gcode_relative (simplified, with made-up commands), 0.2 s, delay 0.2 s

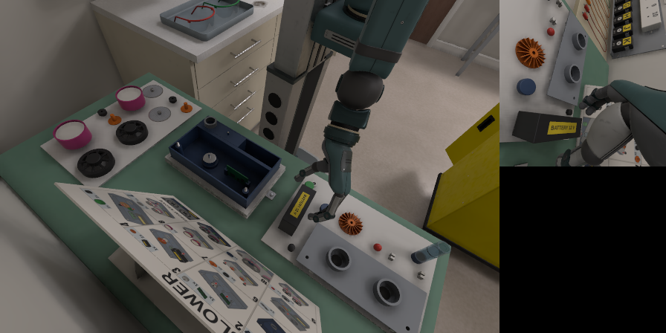R 230 -471 106, -34 -36 -87, 85 -52 -12, 76, tips 15 1 125, 24 92 126, 6 92 125. Base. Camera 277 -763 563, -34 47 -81, 75 66 6

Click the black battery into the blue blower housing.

G91 G1 X0.1 Y-0.9 Z-15.0 A0.0 B0.0 C0.0 S75.8
